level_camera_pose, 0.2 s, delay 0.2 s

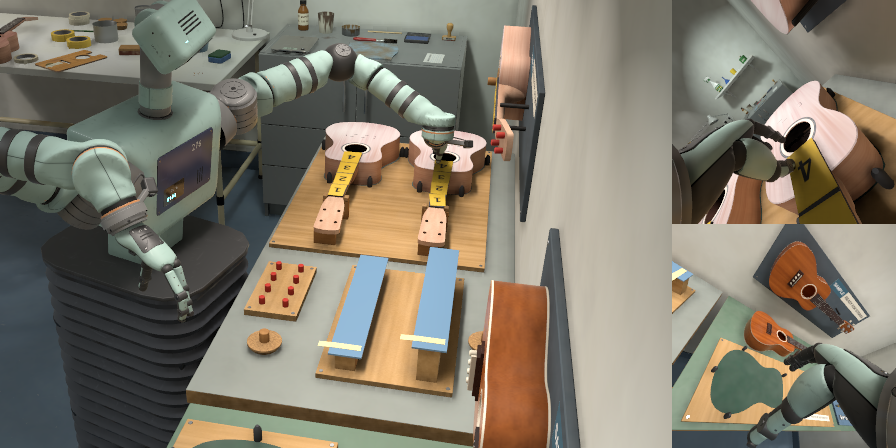R -238 647 931, 0 100 0, 76 0 -65, 81, tips 13 -10 103, 18 89 104, 3 90 105. L 281 850 1871, 4 97 22, -7 23 -97, 8, tips 13 -40 103, 18 -85 105, 5 -37 58. Base. Camera 934, 1 49 87, 100 -2 0
R441662483500600500576500435081t500500500i500500500m500500500 L570713718504597522493523403008t500500500i500500500m500500500 B500500500

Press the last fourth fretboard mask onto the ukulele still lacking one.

L569710708504597522493523403012t499504502
